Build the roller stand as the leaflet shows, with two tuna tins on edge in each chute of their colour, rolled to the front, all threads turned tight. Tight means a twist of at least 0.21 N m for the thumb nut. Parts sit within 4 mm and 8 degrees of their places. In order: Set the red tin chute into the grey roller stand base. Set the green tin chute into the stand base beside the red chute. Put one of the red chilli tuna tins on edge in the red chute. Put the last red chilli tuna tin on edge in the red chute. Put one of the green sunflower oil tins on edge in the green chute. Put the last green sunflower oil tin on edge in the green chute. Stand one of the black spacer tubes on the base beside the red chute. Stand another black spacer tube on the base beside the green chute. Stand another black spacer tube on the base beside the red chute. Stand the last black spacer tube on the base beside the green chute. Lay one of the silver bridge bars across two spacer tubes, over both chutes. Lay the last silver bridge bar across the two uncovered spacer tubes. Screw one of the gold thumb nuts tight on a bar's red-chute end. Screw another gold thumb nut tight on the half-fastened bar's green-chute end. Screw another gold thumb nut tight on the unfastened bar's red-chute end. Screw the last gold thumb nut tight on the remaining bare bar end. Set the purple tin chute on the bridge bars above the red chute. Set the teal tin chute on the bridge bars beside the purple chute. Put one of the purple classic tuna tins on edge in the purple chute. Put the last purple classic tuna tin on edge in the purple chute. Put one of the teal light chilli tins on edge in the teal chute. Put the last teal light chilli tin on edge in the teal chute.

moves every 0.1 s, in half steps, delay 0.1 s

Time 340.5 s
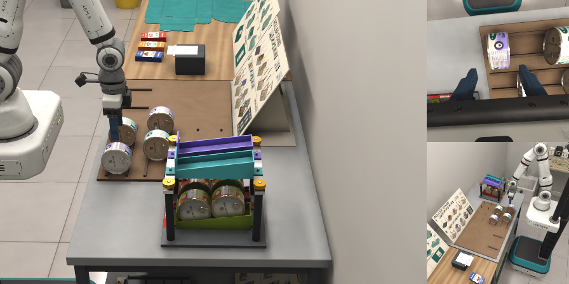C532 R426723617499600500501500600066e383582613

R498512504
R500532502
R500522502
hold
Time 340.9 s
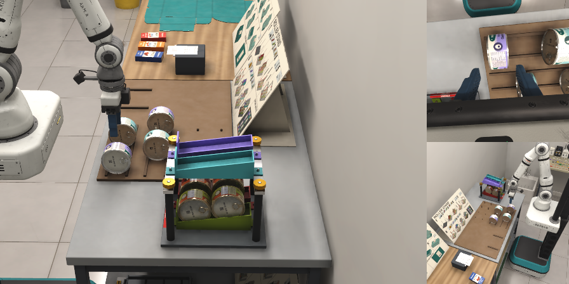C532 R426726617499600500501500600057e387583614

hold
hold
R502518500
R502522500
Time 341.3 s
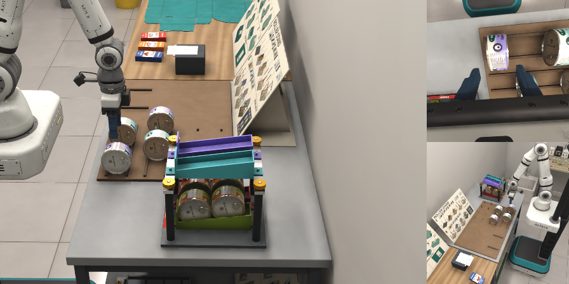C532 R426726617499600500501500600057e389584614

hold
hold
hold
R500500500
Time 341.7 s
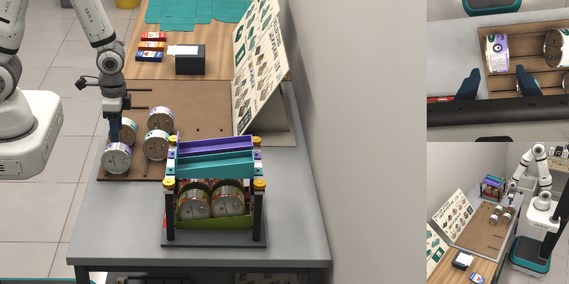C532 R426728617499600500501500600057e390585614

R500500500500498500508
hold
R500500500500500500500
hold
